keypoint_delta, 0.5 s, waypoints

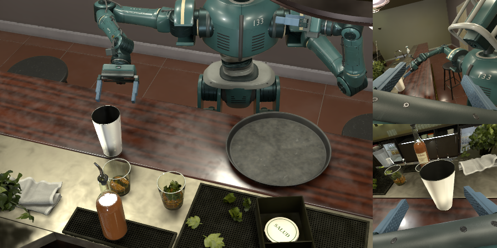R -285 1095 1319, -9 39 -91, -100 -1 9, 110. L 270 867 1408, -91 7 41, 40 44 81, 110. Camera 1260, -3 68 73, 100 4 0

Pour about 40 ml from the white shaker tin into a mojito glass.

R497504501498499499498500502 L500500500
